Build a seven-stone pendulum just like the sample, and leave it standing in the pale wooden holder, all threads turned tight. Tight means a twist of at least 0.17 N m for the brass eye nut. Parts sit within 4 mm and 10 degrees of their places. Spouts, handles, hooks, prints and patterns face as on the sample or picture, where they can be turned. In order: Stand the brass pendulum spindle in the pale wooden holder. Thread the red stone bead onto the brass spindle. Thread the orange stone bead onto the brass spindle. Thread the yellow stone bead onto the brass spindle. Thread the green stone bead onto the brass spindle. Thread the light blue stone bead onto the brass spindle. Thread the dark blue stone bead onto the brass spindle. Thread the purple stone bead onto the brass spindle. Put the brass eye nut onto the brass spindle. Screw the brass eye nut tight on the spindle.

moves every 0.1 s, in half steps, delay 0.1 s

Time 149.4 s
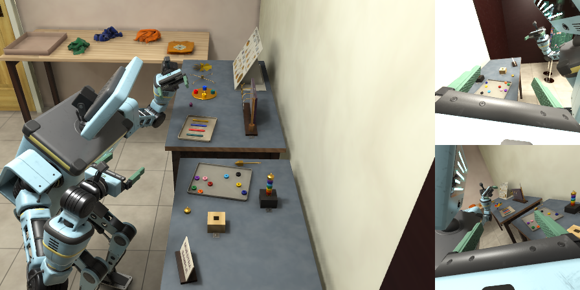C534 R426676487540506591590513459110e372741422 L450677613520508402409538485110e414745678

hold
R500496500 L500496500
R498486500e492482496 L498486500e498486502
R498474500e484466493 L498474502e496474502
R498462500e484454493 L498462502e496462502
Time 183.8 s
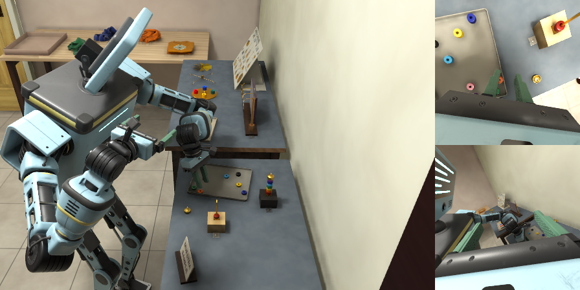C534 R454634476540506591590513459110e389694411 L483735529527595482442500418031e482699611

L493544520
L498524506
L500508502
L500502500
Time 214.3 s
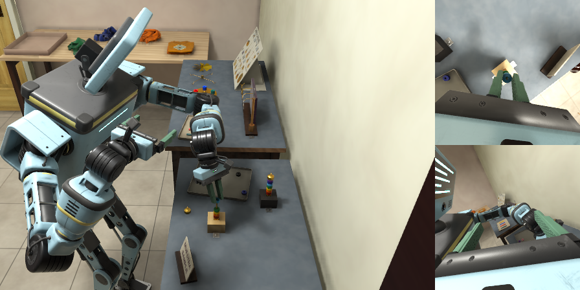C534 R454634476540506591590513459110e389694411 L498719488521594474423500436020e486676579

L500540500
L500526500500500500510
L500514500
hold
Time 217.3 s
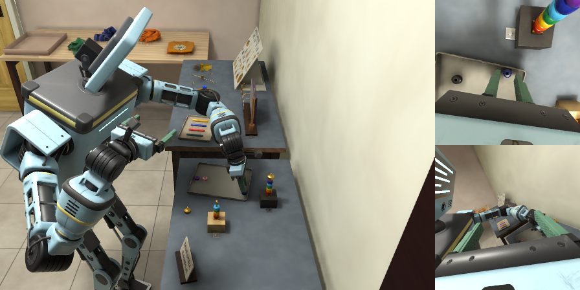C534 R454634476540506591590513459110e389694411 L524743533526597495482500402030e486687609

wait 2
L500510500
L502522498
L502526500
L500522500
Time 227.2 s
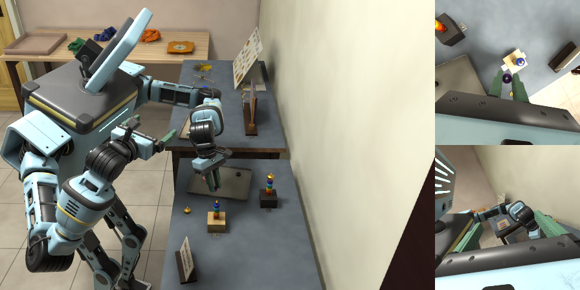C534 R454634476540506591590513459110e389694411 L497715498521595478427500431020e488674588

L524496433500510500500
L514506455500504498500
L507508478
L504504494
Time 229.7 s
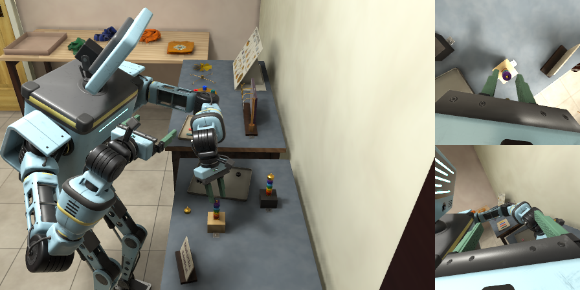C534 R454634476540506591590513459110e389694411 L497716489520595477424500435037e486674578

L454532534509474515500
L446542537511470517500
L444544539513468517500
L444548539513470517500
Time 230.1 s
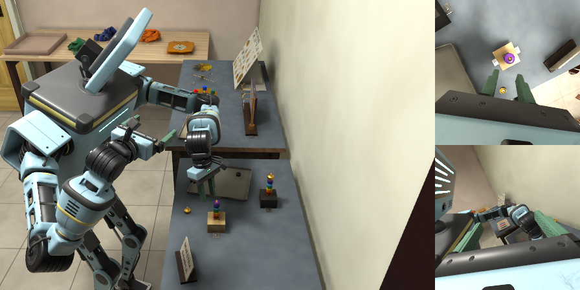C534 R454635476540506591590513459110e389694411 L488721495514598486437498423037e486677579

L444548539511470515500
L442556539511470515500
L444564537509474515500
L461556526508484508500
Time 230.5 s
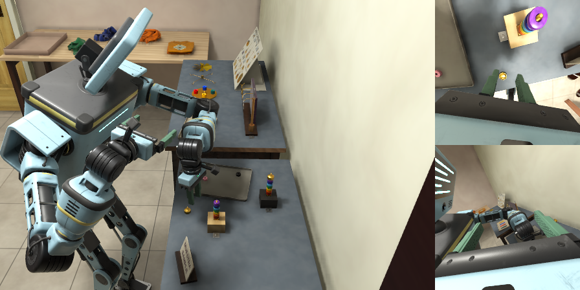C534 R454634476540506591590513459110e389694411 L477731503506600495454498411037e485685581

L477540515504492504500
L490522505
hold
L500500500
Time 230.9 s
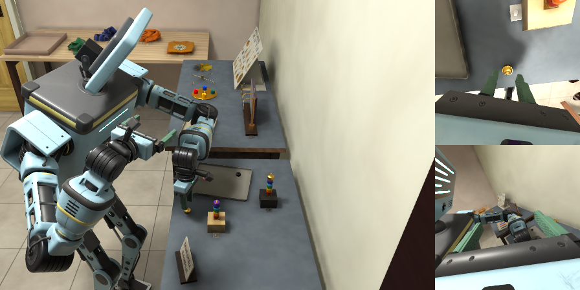C534 R454634476540506591590513459110e389694411 L470742508500600500464500407037e484691583

hold
hold
L502516500
L502530500
L500536500
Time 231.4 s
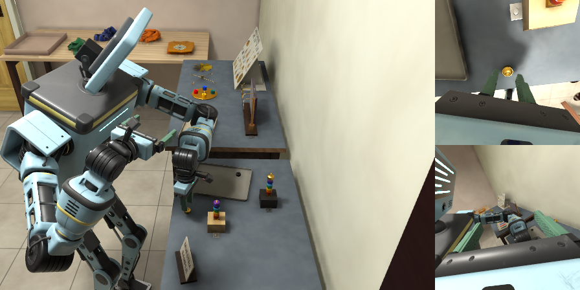C534 R454634476540506591590513459110e389694411 L470744508500600500464500407037e483691583

L500532498
L500522500
hold
L500500500
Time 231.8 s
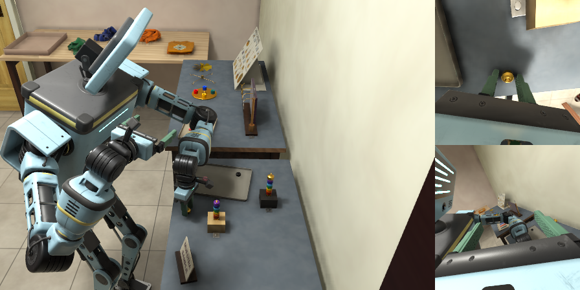C534 R454634476540506591590513459110e389694411 L470750508500600500464500407037e482695584

L500498500500500500463
hold
L500500500
hold
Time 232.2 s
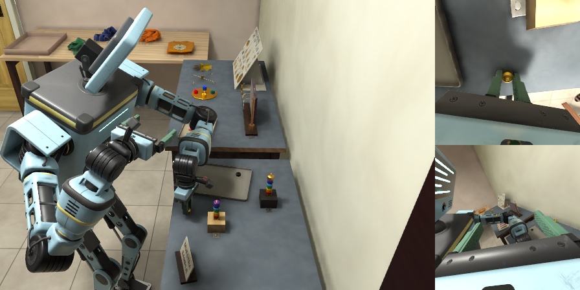C534 R454634476540506591590513459110e389694411 L470749508500600500464500407023e482694584

hold
hold
L500484500
L500462498
L508436492500494500500
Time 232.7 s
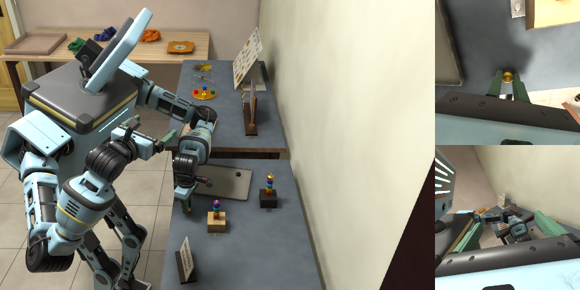C534 R454635476540506591590513459110e389694411 L470747508500600500464500407023e483694584

L517420487500486500500
L527424477500476500500
L538436468500468500500
L542444464500464500500
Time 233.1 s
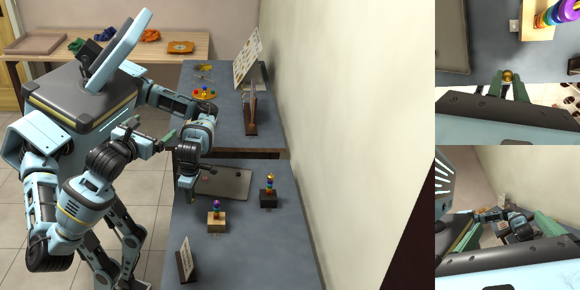C534 R454634476540506591590513459110e389694411 L474732504500600500477500403023e484687581

L542448466500464500500
L542450466500464500500
L542450466500466500500
L544454464500466500500
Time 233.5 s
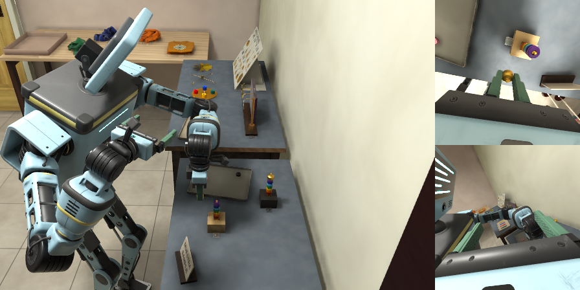C534 R454634476540506591590513459110e389694411 L484720496500600500504500400023e483680573

L544464464500470500500
L538484470500480498500
L529502478500490498500
L517508489
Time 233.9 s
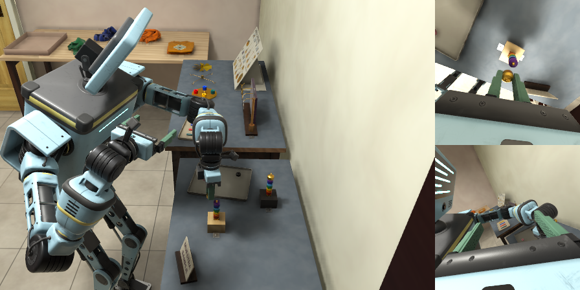C534 R454634476540506591590513459110e389694411 L492714489500600501522501403023e481673565

L504502494498498500500
hold
L500500500
hold
hold
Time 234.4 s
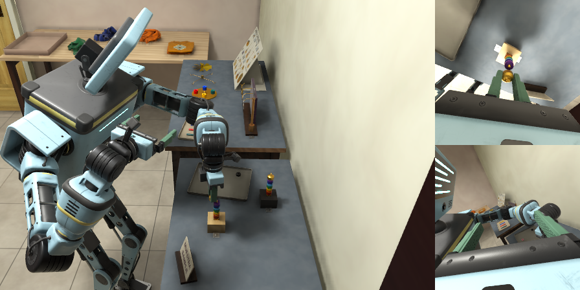C534 R454634476540506591590513459110e389694411 L494715488500600500524500403023e480673563

L510502503
L520506505
L518508503
L510508501
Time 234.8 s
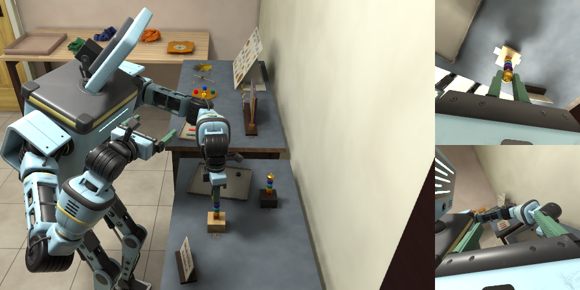C534 R454634476540506591590513459110e389694411 L496716489500600500524500403023e480673563

L504508500
L500510500
L500510500
L500508500
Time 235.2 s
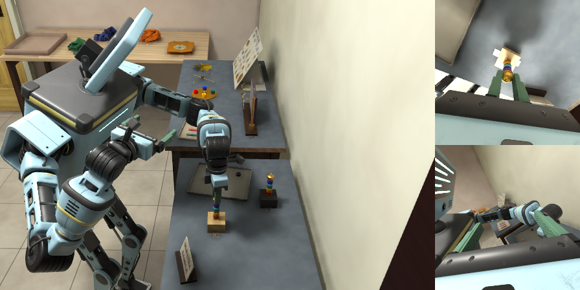C534 R454634476540506591590513459110e389694411 L497718489500600500524500403023e480674563

hold
hold
L500504500500518500500
L500504500500538500500
L500504500500566500500
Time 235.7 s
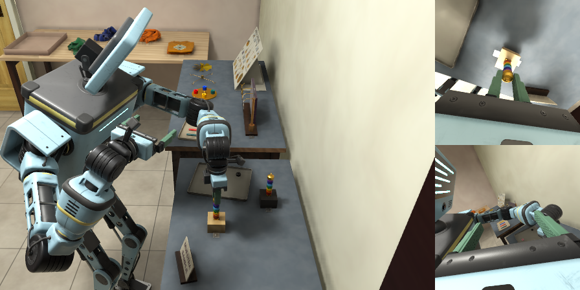C534 R454634476540506591590513459110e389694411 L497718489500600500515500401023e480674563

L500504500500590500500
L500504500498600500500
L500502500498602500500
L500502500498604500500
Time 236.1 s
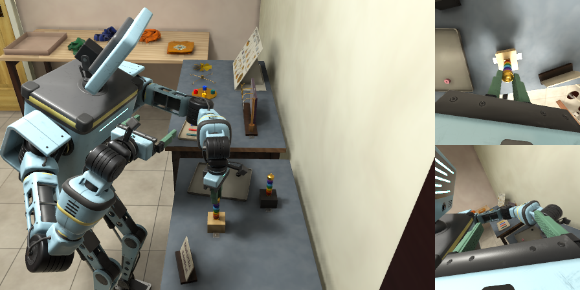C534 R454634476540506591590513459110e389694411 L497718489500600500452500412023e480673563

L500502498500604500500
L500502498500602500500
L500502498498602500500
L500502500498602500500
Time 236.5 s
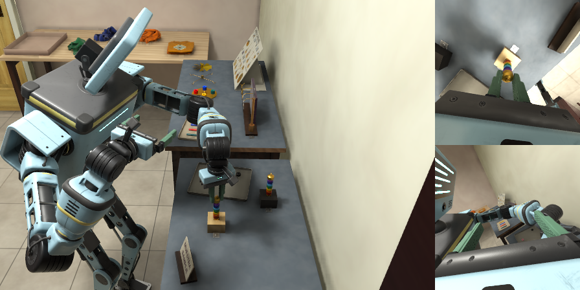C534 R454634476540506591590513459110e389694411 L497718489500600501405500470023e480671563

L500502500498602500500
L500502498498602500500
L500502498498602500500
L500502498498602500500
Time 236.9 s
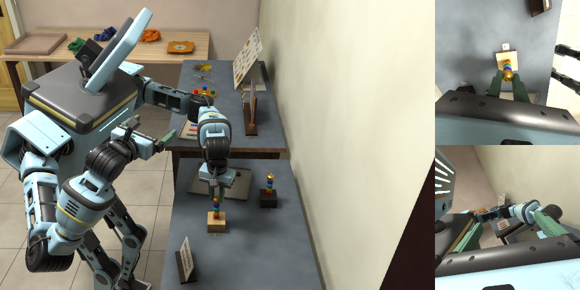C534 R454634476540506591590513459110e389694411 L497718489500600500410500544023e481670564

L500502498498602500500
L500502498500602500500
L500502496500604500500
L500502498498604500500
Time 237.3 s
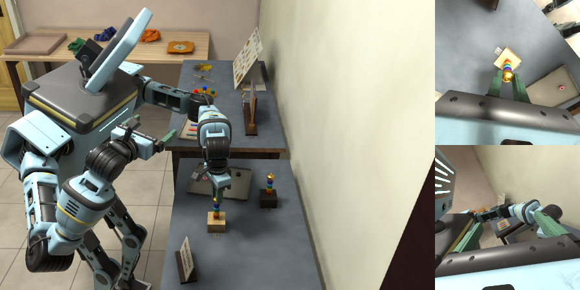C534 R454634476540506591590513459110e389694411 L497718489501600501466500594023e481669564

L500502498498598500500
L500502498498574500500
L500502498500548502500
L500502498500536502500
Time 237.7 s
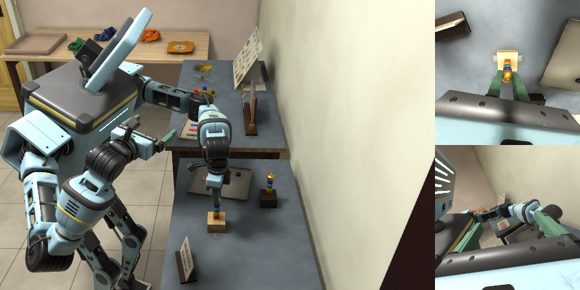C534 R454634476540506591590513459110e389694411 L497718489501600500527499596023e481668564

L498502498498534500500
L498502498498534500500
L498502498498534500500
L500502498500532500500
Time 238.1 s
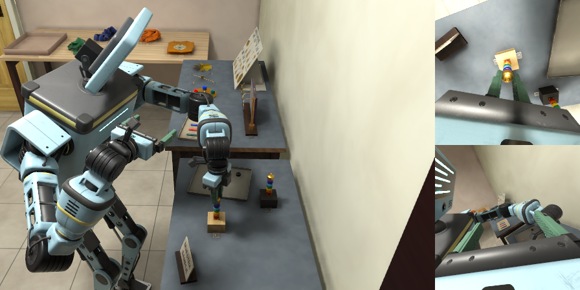C534 R454634476540506591590513459110e389694411 L497718489501600500551499586023e481668564

L500502498500532502500
L500502498498534502500
L498502498498534500500
L498502498498534500500
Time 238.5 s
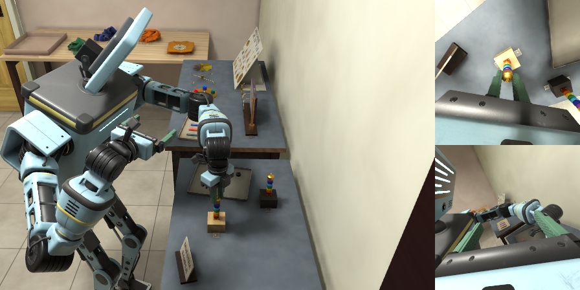C534 R454634476540506591590513459110e389694411 L498718489500600500571500571023e481668564

L498502498498534500500
L498502498500540500500
L500502498500544502500
L500502498498528502500
